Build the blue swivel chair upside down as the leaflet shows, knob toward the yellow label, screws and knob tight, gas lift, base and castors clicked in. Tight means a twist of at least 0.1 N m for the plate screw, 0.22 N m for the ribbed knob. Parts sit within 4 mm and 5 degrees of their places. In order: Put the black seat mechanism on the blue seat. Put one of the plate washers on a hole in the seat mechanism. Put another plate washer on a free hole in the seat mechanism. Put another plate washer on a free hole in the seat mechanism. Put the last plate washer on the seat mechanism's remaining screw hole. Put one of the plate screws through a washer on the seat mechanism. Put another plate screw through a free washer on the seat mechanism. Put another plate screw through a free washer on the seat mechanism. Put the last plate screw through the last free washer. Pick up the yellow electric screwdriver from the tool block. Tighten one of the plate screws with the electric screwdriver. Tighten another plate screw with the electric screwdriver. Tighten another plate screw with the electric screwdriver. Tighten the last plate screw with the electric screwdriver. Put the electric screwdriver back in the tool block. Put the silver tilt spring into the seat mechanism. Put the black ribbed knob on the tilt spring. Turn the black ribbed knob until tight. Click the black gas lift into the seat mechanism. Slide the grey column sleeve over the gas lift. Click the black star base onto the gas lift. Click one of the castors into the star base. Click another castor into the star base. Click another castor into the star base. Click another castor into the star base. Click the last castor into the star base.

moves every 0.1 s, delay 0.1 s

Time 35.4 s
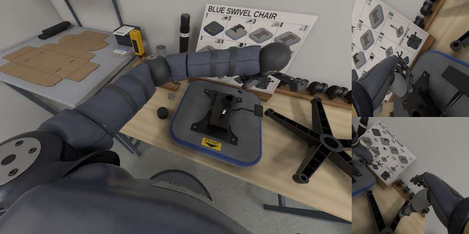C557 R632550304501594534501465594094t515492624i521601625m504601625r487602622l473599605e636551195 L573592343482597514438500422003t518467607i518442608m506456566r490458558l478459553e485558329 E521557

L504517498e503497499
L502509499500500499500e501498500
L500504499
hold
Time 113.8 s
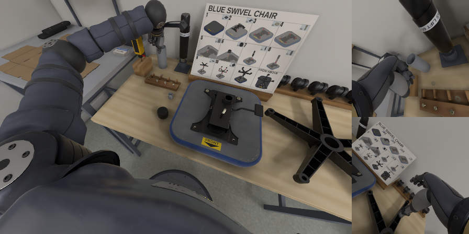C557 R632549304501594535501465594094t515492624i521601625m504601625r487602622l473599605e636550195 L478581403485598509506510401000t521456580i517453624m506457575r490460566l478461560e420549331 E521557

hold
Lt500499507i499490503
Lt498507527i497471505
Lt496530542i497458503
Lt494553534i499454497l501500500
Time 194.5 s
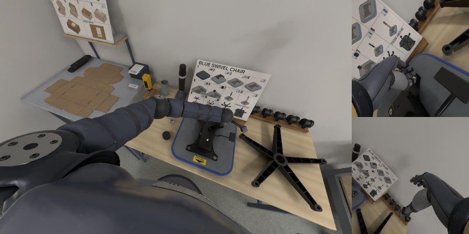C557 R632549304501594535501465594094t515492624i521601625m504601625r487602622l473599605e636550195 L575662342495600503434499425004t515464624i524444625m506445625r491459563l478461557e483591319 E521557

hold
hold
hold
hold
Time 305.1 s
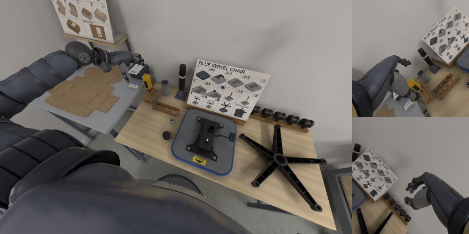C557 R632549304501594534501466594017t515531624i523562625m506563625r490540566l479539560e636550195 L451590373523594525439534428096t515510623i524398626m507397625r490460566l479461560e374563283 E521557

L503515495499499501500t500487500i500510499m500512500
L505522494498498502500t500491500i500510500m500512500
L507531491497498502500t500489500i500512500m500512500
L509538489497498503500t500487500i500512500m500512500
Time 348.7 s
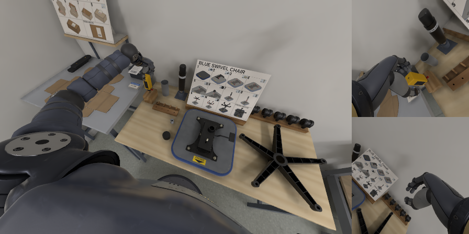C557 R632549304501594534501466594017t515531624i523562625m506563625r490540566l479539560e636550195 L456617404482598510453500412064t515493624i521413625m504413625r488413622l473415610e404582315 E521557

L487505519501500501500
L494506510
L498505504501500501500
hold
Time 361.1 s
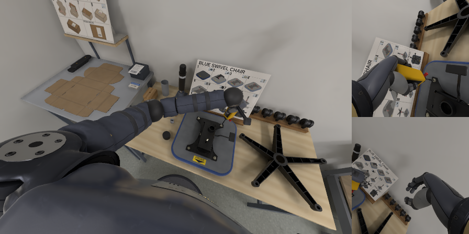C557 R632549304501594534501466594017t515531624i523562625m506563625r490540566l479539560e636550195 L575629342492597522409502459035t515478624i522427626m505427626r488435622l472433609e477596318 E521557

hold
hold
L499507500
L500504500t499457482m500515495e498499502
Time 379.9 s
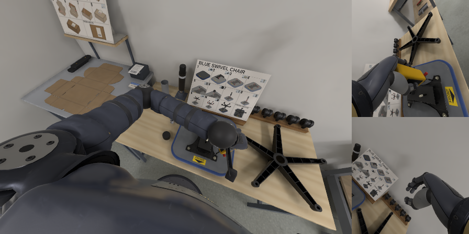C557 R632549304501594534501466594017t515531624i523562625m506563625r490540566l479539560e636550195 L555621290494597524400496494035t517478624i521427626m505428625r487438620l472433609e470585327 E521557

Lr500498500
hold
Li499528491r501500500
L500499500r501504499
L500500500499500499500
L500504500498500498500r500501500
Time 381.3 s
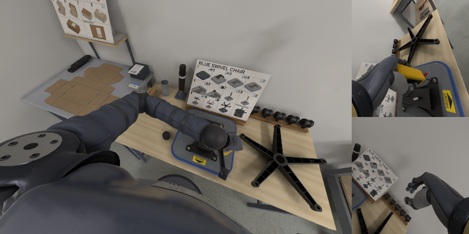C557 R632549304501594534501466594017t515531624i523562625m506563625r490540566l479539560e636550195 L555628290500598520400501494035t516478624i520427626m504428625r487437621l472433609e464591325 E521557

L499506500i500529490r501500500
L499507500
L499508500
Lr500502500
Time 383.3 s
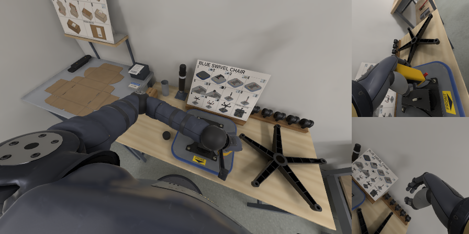C557 R632549304501594534501466594017t515531624i523562625m506563625r490540566l479539560e636550195 L556630291501598520400502494035t514478624i521427625m504428625r487437621l472433609e465592325 E521557

hold
hold
hold
L498508500
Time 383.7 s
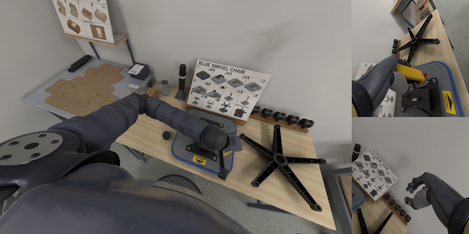C557 R632549304501594534501466594017t515531624i523562625m506563625r490540566l479539560e636550195 L556630291500598520400502494035t515478624i521427626m504428625r487438621l472433609e465592325 E521557

hold
hold
L499508501
Lm501515495r500499501
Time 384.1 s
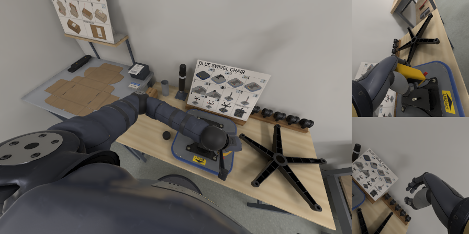C557 R632549304501594534501466594017t515531624i523562625m506563625r490540566l479539560e636550195 L555630291500598520400501493035t518478624i521427626m503429625r487439620l472433609e465592325 E521557

hold
Lt498457482m501513496
Lt498456480i500528491r500498500
hold
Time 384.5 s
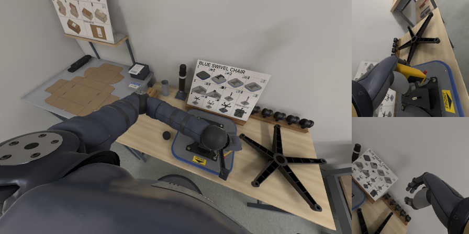C557 R632549304501594534501466594017t515531624i523562625m506563625r490540566l479539560e636550195 L555630291499598520400501492033t526478624i519427625m504432624r487437621l472433609e465592325 E521557

L501507498
L501505498t493457481r501504499
L501502499
hold
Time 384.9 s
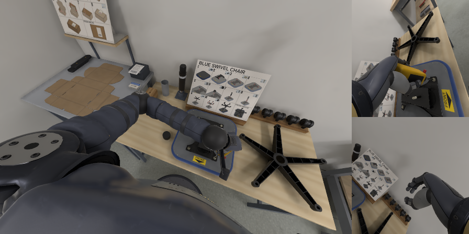C557 R632549304501594534501466594017t515531624i523562625m506563625r490540566l479539560e636550195 L555630291498598520400500492032t529477623i518426625m503433624r488438621l472433609e465592325 E521557

Lr500498501
Lr499496501
hold
hold
L501501499499497498500r501503499
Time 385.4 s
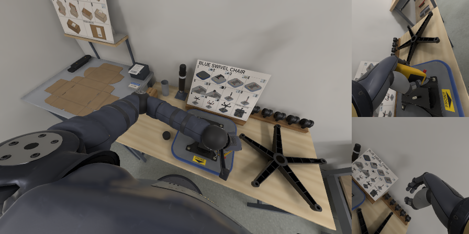C557 R632549304501594534501466594017t515531624i523562625m506563625r490540566l479539560e636550195 L555630291498598520400500492032t529477623i518426625m503433624r487436621l472433609e465591325 E521557

L501499499499491498500
L501498498500487498500
L502497498500484498500e511507493
L502496498499483498500r500499501
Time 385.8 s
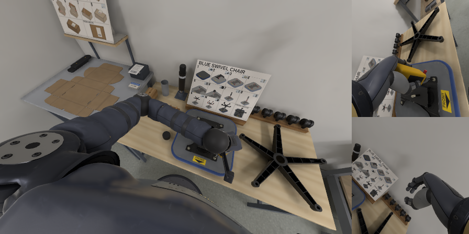C557 R632549304501594534501466594017t515531624i523562625m506563625r490540566l479539560e636550195 L555630291496598520402500480033t526477624i519426626m503431625r488439620l472433609e467594323 E521557

L501496499500483499500
L501496499500483499500t501457481m501514495
L500498499500483499500r499499500
L500499500500484499500t502457480r499498500
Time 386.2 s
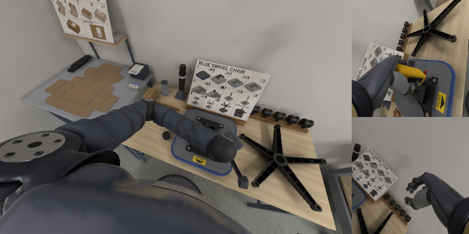C557 R632549304501594534501466594017t515531624i523562625m506563625r490540566l479539560e636550195 L555629290492598518410501456034t523477624i520426626m504430625r488437621l472433609e473597319 E521557

L500499500500487500500
L500499500500492500500r500501500
L500499499t501457481r501503499
hold
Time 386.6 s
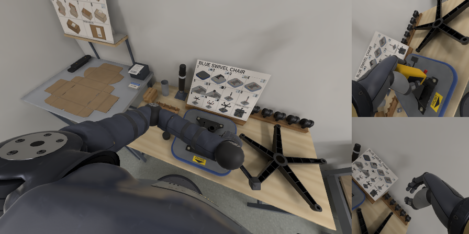C557 R632549304501594534501466594017t515531624i523562625m506563625r490540566l479539560e636550195 L555629290489598516420501440034t525477624i520426626m504431625r487436621l472433609e477600315 E521557

Lr500499500
hold
Lr500499500
Lt499458481r500502499
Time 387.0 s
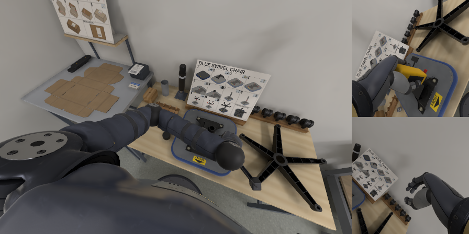C557 R632549304501594534501466594017t515531624i523562625m506563625r490540566l479539560e636550195 L555629290489598516421501439033t528476624i520426626m504431625r488437621l472433609e477600315 E521557

L500496500
L500493500
L499490500500501500500
L499487500500502500500e502493505
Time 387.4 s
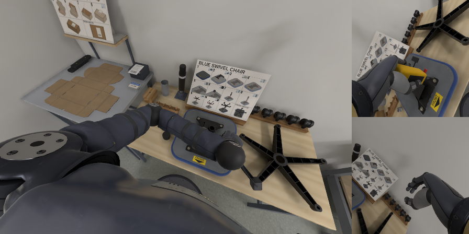C557 R632549304501594534501466594017t515531624i523562625m506563625r490540566l479539560e636550195 L555627290489598516421501439032t529476623i519426626m504432625r488439620l472433609e478599315 E521557

L497485501500504500500e500491508
L496485501500507500500e496491509
L494487502500511500500
L492489502500514500500
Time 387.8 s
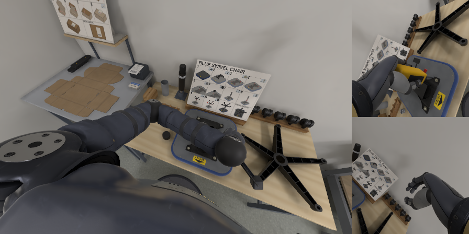C557 R632549304501594534501466594017t515531624i523562625m506563625r490540566l479539560e636550195 L554622291490598517417501445032t529476623i519426626m504432625r488439620l472433609e477596318 E521557

L491491502500516500500
L491492502500518501500
L490493503500518501500
L490493504500518500500
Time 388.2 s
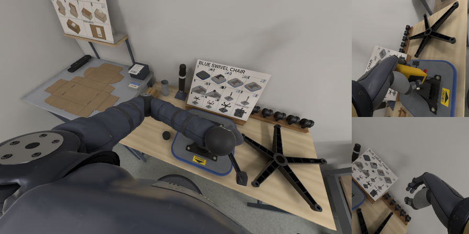C557 R632549304501594534501466594017t515531624i523562625m506563625r490540566l479539560e636550195 L551618292494598519406500466032t529476623i519426626m504432625r488439620l472433609e470592323 E521557

L489493504500518500500
L488494504500517500500
L487494505500517500500t499458481e474486510
L486495506500518501500
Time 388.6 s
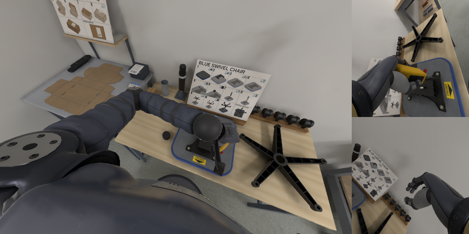C557 R632549304501594534501466594017t515531624i523562625m506563625r490540566l479539560e636550195 L546616293499598521400500492032t529476623i519426626m504432625r488439620l472433609e459588328 E521557

L486495506500518501500
L486496505500518500500
L486496506500518500500
L486497506501517500500
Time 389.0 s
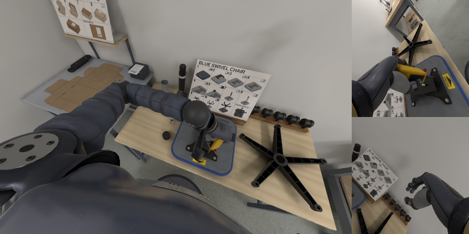C557 R632549304501594534501466594017t515531624i523562625m506563625r490540566l479539560e636550195 L540614296503598521402499519031t532476623i519426626m504433625r488439620l472433609e447582331 E521557

L486498507501517500500
L485499507500518501500
L484500507500518501500t495459482m500511495
L484502507500518500500
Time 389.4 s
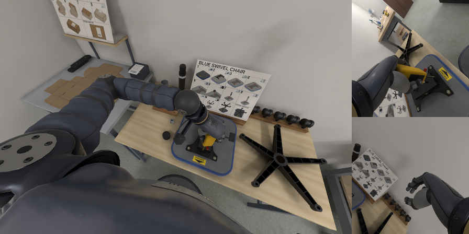C557 R632549304501594534501466594017t515531624i523562625m506563625r490540566l479539560e636550195 L534613299508598520411498545031t532476623i519426626m504433625r488439620l472433609e437577332 E521557

L483503507501518500500
L483504507501517500500
L483506507501517500500
L483509506500516500500t494459482
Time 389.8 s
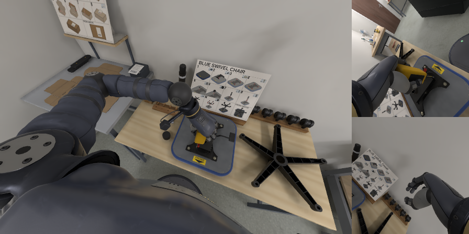C557 R632549304501594534501466594017t515531624i523562625m506563625r490540566l479539560e636550195 L527615302514597519425498567031t532476623i519426626m504433625r488439620l472433609e428574330 E521557

L485511505500513500500
L488511504501510500500
L492509502501506501500
L495506500500503501500
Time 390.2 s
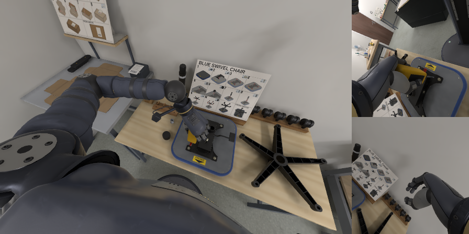C557 R632549304501594534501466594017t515531624i523562625m506563625r490540566l479539560e636550195 L521619304518597516440498580031t532476623i519426626m504433625r488439620l472433609e423575328 E521557

L498503500
hold
hold
Lt493459482
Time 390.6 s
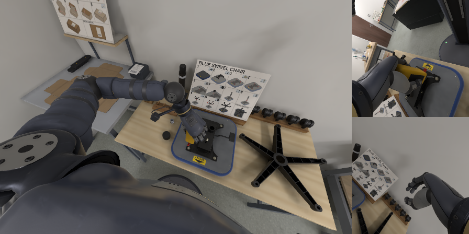C557 R632549304501594534501466594017t515531624i523562625m506563625r490540566l479539560e636550195 L520621304518597516443497582031t532476623i519426626m504433625r488439620l472433609e422576328 E521557

hold
hold
L501504501
L501509503501500501500e502500501
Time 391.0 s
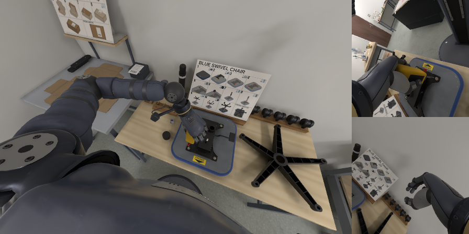C557 R632549304501594534501466594017t515531624i523562625m506563625r490540566l479539560e636550195 L520621304517597516442497582032t530476623i519425626m503432625r488439620l472433609e422576328 E521557

L500510502i501530491m501513495e502500501
L500508501
L500506500
L500504500
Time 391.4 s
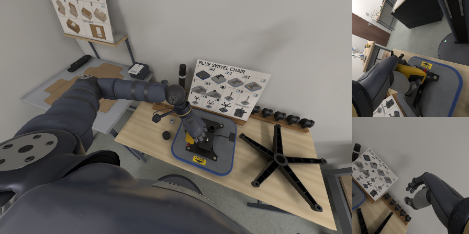C557 R632549304501594534501466594017t515531624i523562625m506563625r490540566l479539560e636550195 L520625305517597517442496582032t530476623i519425626m504432625r488439620l472433609e423576328 E521557

L500504499
L500505499
L500505500
L499505500
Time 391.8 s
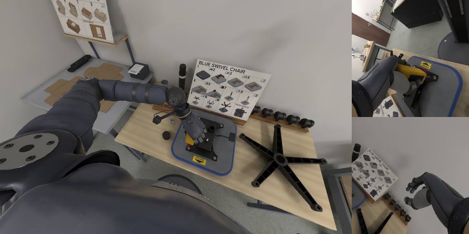C557 R632549304501594534501466594017t515531624i523562625m506563625r490540566l479539560e636550195 L520628305517597516443496582032t530476623i519425626m504432625r488439620l472433609e423577328 E521557

L499506500
hold
L499506501
hold
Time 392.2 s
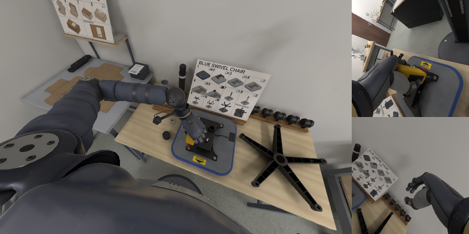C557 R632549304501594534501466594017t515531624i523562625m506563625r490540566l479539560e636550195 L521628305517597517442496582032t530476623i519425626m504432625r488439620l472433609e423578328 E521557

hold
hold
hold
L499506501
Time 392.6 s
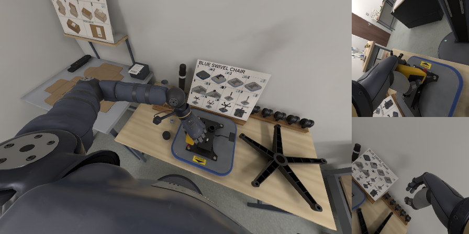C557 R632549304501594534501466594017t515531624i523562625m506563625r490540566l479539560e636550195 L521628305517597517442496582032t530476623i519425626m504432625r488439620l472433609e423578328 E521557

hold
hold
L499506500
hold
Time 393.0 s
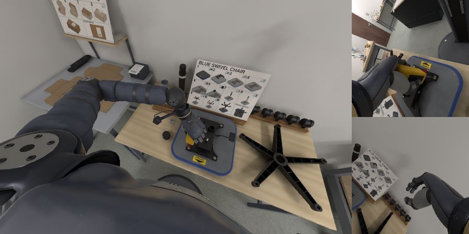C557 R632549304501594534501466594017t515531624i523562625m506563625r490540566l479539560e636550195 L521628305517597517442496582032t530476623i519425626m504432625r488439620l472433609e423578328 E521557

hold
hold
L499506500
hold
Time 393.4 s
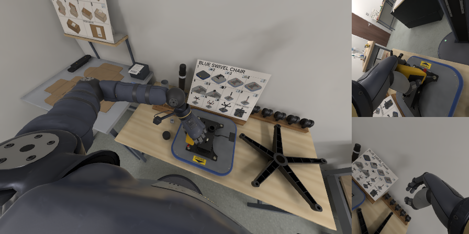C557 R632549304501594534501466594017t515531624i523562625m506563625r490540566l479539560e636550195 L521628305517597517442496582032t530476623i519425626m504432625r488439620l472433609e423578328 E521557

hold
L499506501
hold
L499506500m501513494
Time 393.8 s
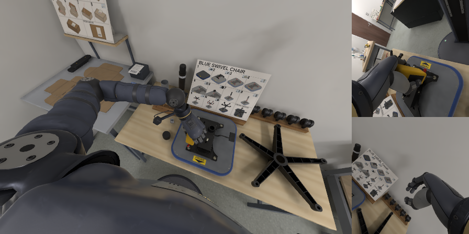C557 R632549304501594534501466594017t515531624i523562625m506563625r490540566l479539560e636550195 L521629305517597517442496582032t530476623i519425626m504432625r488439620l472433609e423578328 E521557

hold
hold
hold
L499506500
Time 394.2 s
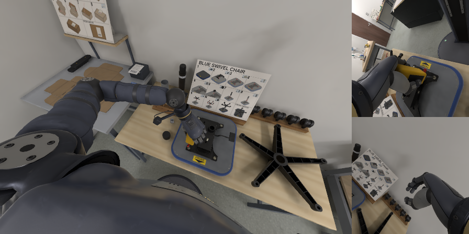C557 R632549304501594534501466594017t515531624i523562625m506563625r490540566l479539560e636550195 L521629305517597517442496582032t530476623i519425626m504432625r488439620l472433609e423578328 E521557

hold
hold
L499506501
hold
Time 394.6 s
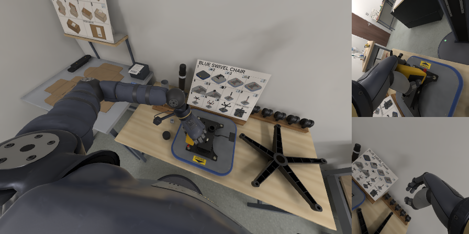C557 R632549304501594534501466594017t515531624i523562625m506563625r490540566l479539560e636550195 L521629305517597517442496582032t530476623i519425626m504432625r488439620l472433609e423578328 E521557

L499505500
L499504500
L499501500
L499499500
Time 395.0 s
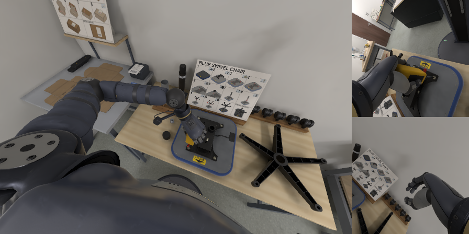C557 R632549304501594534501466594017t515531624i523562625m506563625r490540566l479539560e636550195 L521629305517597517442496582032t530476623i519425626m504432625r488439620l472433609e423578328 E521557

L499499500
Lt491460483
hold
hold
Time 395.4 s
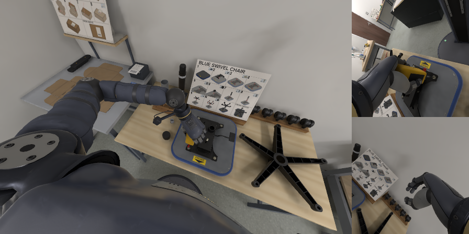C557 R632549304501594534501466594017t515531624i523562625m506563625r490540566l479539560e636550195 L520629305516597517442496581031t533475623i518425626m504433624r488439620l472433609e423578327 E521557

hold
L500501499
L500503499t490460482
L500505500
L500506500
L500507500t489460483
